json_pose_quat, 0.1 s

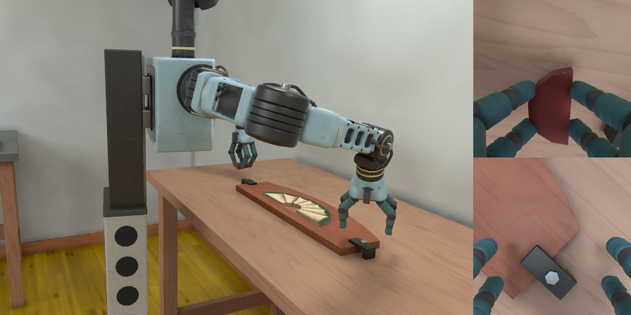R 440 -321 77, 20 26 -94, 81 -59 1, 87, tips 19 -52 131, 19 51 131, -19 52 131, -19 -51 131. L 334 355 60, 1 -1 -100, 42 -91 1, 24, tips 19 20 130, 19 -20 130, -19 -20 130, -19 20 130. Base. Camera -138 -1192 453, 27 94 -22, 96 -27 3
{"right": {"position": [0.440, -0.321, 0.077], "rotation": [0.073, -0.878, -0.448, -0.150], "gripper": 0.087, "thumb": [0.019, -0.052, 0.131], "index": [0.019, 0.051, 0.131], "middle": [-0.019, 0.052, 0.131], "ring": [-0.019, -0.051, 0.131]}, "left": {"position": [0.334, 0.355, 0.060], "rotation": [0.004, 0.976, 0.216, 0.005], "gripper": 0.024, "thumb": [0.019, 0.020, 0.130], "index": [0.019, -0.020, 0.130], "middle": [-0.019, -0.020, 0.130], "ring": [-0.019, 0.020, 0.130]}, "base": [0.000, 0.000, 0.000]}

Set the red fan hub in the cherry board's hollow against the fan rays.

{"right": {"index": [0.019, 0.052, 0.131], "middle": [-0.019, 0.051, 0.131], "ring": [-0.019, -0.052, 0.131]}, "left": {"position": [0.334, 0.355, 0.071], "rotation": [0.004, 0.976, 0.216, 0.003], "gripper": 0.009, "thumb": [0.019, 0.008, 0.125], "index": [0.019, -0.001, 0.123], "middle": [-0.019, -0.001, 0.123], "ring": [-0.019, 0.000, 0.122]}}
